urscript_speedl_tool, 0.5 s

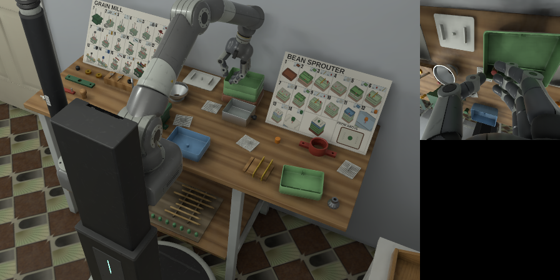R 108 1138 1544, -22 98 3, 90 21 -38, 14, tips 0 -21 175, 30 17 178, 0 17 178, -30 17 178. Base. Camera 1282, 1 70 71, 100 -2 0

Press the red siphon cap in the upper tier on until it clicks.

speedl(in_tool([0.000, 0.004, 0.017, 0.01, 0.01, 0.00]), a=5)
rq_move(255)
set_thumb([0.000, 0.010, 0.000])
set_index([0.000, -0.015, 0.000])
set_middle([0.000, -0.012, -0.001])
set_ring([0.000, -0.013, 0.000])
set_base([0.000, 0.000, 0.000])
